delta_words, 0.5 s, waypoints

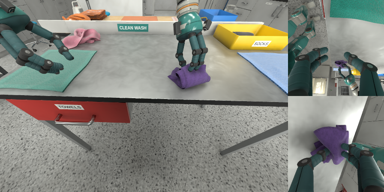R 155 188 308, 17 86 -49, 30 -52 -80, 27, tips 0 -23 146, 12 21 147, -12 21 147. L -221 135 249, 58 82 -2, 4 0 100, 41, tips 0 29 146, 12 -28 147, -12 -28 147. Base. Head -10 48. Camera 1038, 0 74 67, 100 0 0

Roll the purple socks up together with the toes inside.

R left 3 up 2 away 12 tipaway 13 tipleft 4 open 10t500496500i500505500m500506500 L right 0 open 1t500499500i500500500m500499499
